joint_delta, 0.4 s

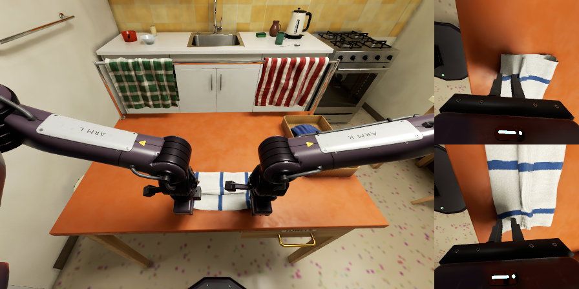R joints 104 36 -116 127 -69 -14 88, 391 -121 869, 22 0 -98, 98 0 22, 19. L joints 104 29 -116 124 -68 -12 92, 393 91 870, 22 0 -98, 98 -1 22, 19. Torso joints 698. Base. Head 0 46. Camera 136 0 1410, 69 0 -72, 0 -100 0

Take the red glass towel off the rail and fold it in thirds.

R507507514528482529524500 L506506515531483524526500
